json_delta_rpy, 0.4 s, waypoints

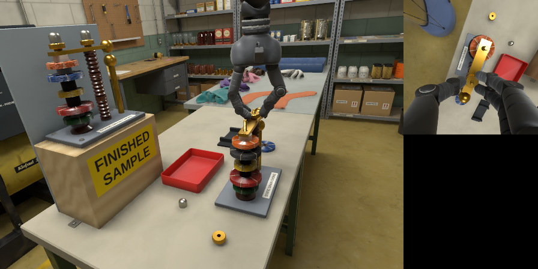R 491 -562 1100, 0 -1 -100, 100 -9 0, 17, tips 0 -21 176, 15 19 178, -15 19 177. Base. Camera 560 31 1306, 11 -91 -41, -99 -8 -8

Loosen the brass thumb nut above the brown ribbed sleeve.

{"arm": {"position": {"x": 1.2, "y": -1.3, "z": 1.3}, "rotation": {"roll": 0.2, "pitch": 0.1, "yaw": 44.5}, "grip": 0.01, "thumb": {"thumb_x": 0.0, "thumb_y": 13.4, "thumb_z": -5.0}, "index": {"index_x": 0.0, "index_y": -10.7, "index_z": -4.0}, "middle": {"middle_x": 0.0, "middle_y": -8.8, "middle_z": -3.3}}}
